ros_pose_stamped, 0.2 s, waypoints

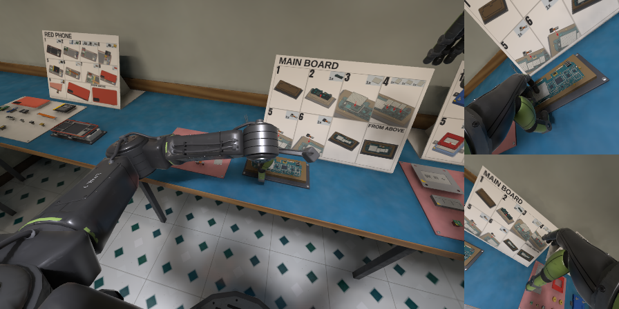R 533 -255 326, 0 0 -100, 100 0 0, 96, tips 15 -12 123, 21 106 124, 4 106 125, -13 107 122, -28 104 102. L 482 30 18, 1 0 -100, -100 -2 -1, 27, tips 16 -18 106, 16 -77 107, 6 -43 74, -10 -40 66, -21 -39 60. Base. Head 16 44. Camera 101 21 442, 69 20 -70, 27 -96 0
right_pose: {position: {x: 0.5333, y: -0.2546, z: 0.3258}, orientation: {x: -0.707, y: -0.707, z: 0.000, w: 0.001}}
right_gripper: {position: 0.0960}
right_thumb: {thumb_x: 0.0149, thumb_y: -0.0119, thumb_z: 0.1231}
right_index: {index_x: 0.0211, index_y: 0.1056, index_z: 0.1242}
right_middle: {middle_x: 0.0039, middle_y: 0.1062, middle_z: 0.1253}
right_ring: {ring_x: -0.0126, ring_y: 0.1067, ring_z: 0.1216}
right_little: {little_x: -0.0282, little_y: 0.1043, little_z: 0.1022}
left_pose: {position: {x: 0.4823, y: 0.0302, z: 0.0178}, orientation: {x: -0.714, y: 0.700, z: -0.003, w: 0.003}}
left_gripper: {position: 0.0274}
left_thumb: {thumb_x: 0.0161, thumb_y: -0.0176, thumb_z: 0.1063}
left_index: {index_x: 0.0161, index_y: -0.0766, index_z: 0.1073}
left_middle: {middle_x: 0.0062, middle_y: -0.0433, middle_z: 0.0738}
left_ring: {ring_x: -0.0098, ring_y: -0.0404, ring_z: 0.0658}
left_little: {little_x: -0.0210, little_y: -0.0389, little_z: 0.0597}
base: {forward: 0.0000, left: 0.0000, turn_left: 0.000}
head: {pan: 0.278, tilt: 0.769}

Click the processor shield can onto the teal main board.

right_pose: {position: {x: 0.5334, y: -0.2544, z: 0.3258}, orientation: {x: -0.707, y: -0.707, z: 0.000, w: 0.000}}
left_pose: {position: {x: 0.4817, y: 0.0302, z: 0.0128}, orientation: {x: -0.714, y: 0.700, z: -0.002, w: 0.002}}
left_gripper: {position: 0.0275}
left_thumb: {thumb_x: 0.0160, thumb_y: -0.0174, thumb_z: 0.1062}
left_index: {index_x: 0.0159, index_y: -0.0767, index_z: 0.1079}
left_middle: {middle_x: 0.0062, middle_y: -0.0434, middle_z: 0.0735}
left_ring: {ring_x: -0.0099, ring_y: -0.0401, ring_z: 0.0653}
left_little: {little_x: -0.0211, little_y: -0.0393, little_z: 0.0591}
base: {forward: 0.0000, left: -0.0001, turn_left: 0.000}
